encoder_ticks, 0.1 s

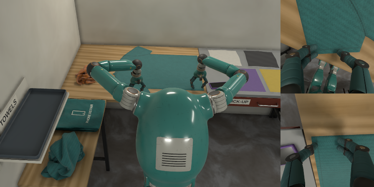R joints 96 64 -66 92 88 -89 -41, 555 -227 828, -1 0 -100, 0 100 0, 50, tips 0 -34 146, 12 33 146, -12 33 146. L joints 105 77 -80 118 -88 79 0, 457 222 834, 1 1 -100, 42 -91 -1, 50, tips 0 34 146, 12 -33 147, -12 -33 147. Torso joints 387. Base. Camera -1081 133 2074, 77 3 -63, 4 -100 0
3144,2782,1296,3097,3053,1039,1587,50,0,-34,146,12,33,146,-12,33,146,3242,2924,1133,3391,1046,2951,2043,50,0,34,146,12,-33,147,-12,-33,147,387,0,0,2048

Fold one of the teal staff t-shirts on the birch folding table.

3141,2781,1295,3096,3050,1042,1587,50,0,-34,146,12,34,147,-12,34,147,3237,2924,1131,3392,1041,2947,2044,50,0,34,146,12,-33,147,-12,-33,147,387,0,0,2048
